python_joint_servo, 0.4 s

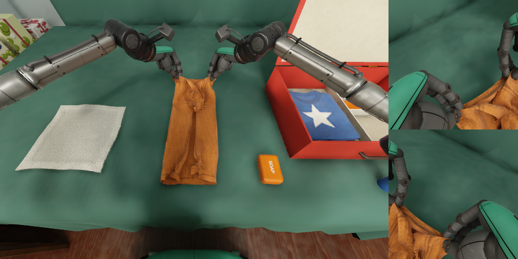R joints 97 33 -68 76 66 -52 36, 753 -68 87, -4 34 -94, 98 19 2, 0, tips 19 44 123, 24 57 126, 6 52 124, -10 44 55, -22 42 51. L joints 103 33 -76 74 73 -49 35, 755 62 89, -6 -33 -94, -97 22 -2, 0, tips 17 -48 121, 25 -55 125, 6 -56 124, -10 -43 56, -22 -42 51. Torso joints 21. Base. Head 0 27. Camera 295 0 434, 56 0 -83, 0 -100 0
right.servo_j([1.696, 0.570, -1.190, 1.335, 1.158, -0.911, 0.629])
right.gripper.move(0.000)
right.move_thumb(0.019, 0.044, 0.123)
right.move_index(0.024, 0.057, 0.126)
right.move_middle(0.006, 0.052, 0.124)
right.move_ring(-0.010, 0.044, 0.055)
right.move_little(-0.022, 0.042, 0.051)
left.servo_j([1.797, 0.568, -1.332, 1.300, 1.268, -0.855, 0.609])
left.gripper.move(0.000)
left.move_thumb(0.017, -0.048, 0.121)
left.move_index(0.025, -0.055, 0.125)
left.move_middle(0.006, -0.056, 0.124)
left.move_ring(-0.010, -0.043, 0.056)
left.move_little(-0.022, -0.042, 0.051)
torso.move(0.021)
base.move(0.000, 0.000, 0.000)
head.move(-0.001, 0.479)

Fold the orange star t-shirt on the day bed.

right.servo_j([1.705, 0.681, -1.198, 1.557, 1.101, -0.932, 0.772])
right.move_thumb(0.017, 0.057, 0.118)
right.move_index(0.022, 0.047, 0.122)
right.move_middle(0.006, 0.048, 0.122)
right.move_ring(-0.010, 0.043, 0.056)
right.move_little(-0.022, 0.042, 0.050)
left.servo_j([1.808, 0.691, -1.328, 1.533, 1.197, -0.878, 0.750])
left.move_thumb(0.019, -0.069, 0.109)
left.move_index(0.021, -0.040, 0.117)
left.move_middle(0.005, -0.042, 0.117)
left.move_ring(-0.010, -0.042, 0.056)
left.move_little(-0.021, -0.041, 0.052)
